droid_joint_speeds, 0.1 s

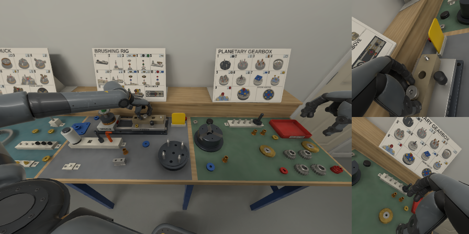R joints 79 117 -63 130 100 -58 28, 500 -340 1144, 0 0 -100, 99 17 0, 62, tips 17 7 124, 27 86 125, 6 86 125, -13 40 67. L joints 65 95 -77 115 88 -36 11, 577 328 952, -1 0 -100, -89 45 1, 36, tips 17 -21 123, 26 -73 124, 6 -73 124, -13 -40 65. Torso joints 639. Base. Head 15 42. Camera 131 22 1400, 72 19 -67, 26 -97 0

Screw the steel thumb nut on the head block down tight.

[0.00, 0.00, 0.00, 0.00, 0.00, 0.00, 0.00, 0.35, 0.000, 0.000, 0.000, 0.000, 0.000, 0.000, 0.000, 0.000, 0.000, 0.000, 0.000, 0.000, -0.20, -0.05, 0.02, 0.31, -1.74, -0.57, 2.62, 0.75, 0.000, 0.000, 0.000, -0.010, 0.049, 0.000, 0.000, 0.050, 0.000, 0.000, 0.000, 0.000, 0.000, 0.000, 0.000, 0.00, 0.00, 0.00]
